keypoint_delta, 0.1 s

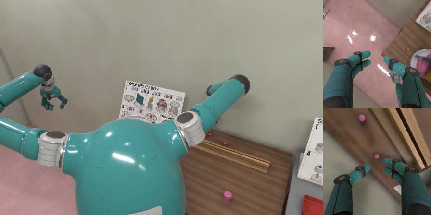R 266 908 1183, 2 100 2, -91 3 -41, 29, tips 0 -24 145, 12 22 147, -12 22 147. L -549 657 1039, -12 94 32, 99 9 12, 29, tips 0 23 145, 12 -22 146, -12 -22 147. Base. Camera 1753, -2 55 84, 100 3 0

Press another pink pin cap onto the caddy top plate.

R510519505501501497493499493i500500500m500500500 L500500500504500500496499499t500500500i500500500m500500499 B500500500
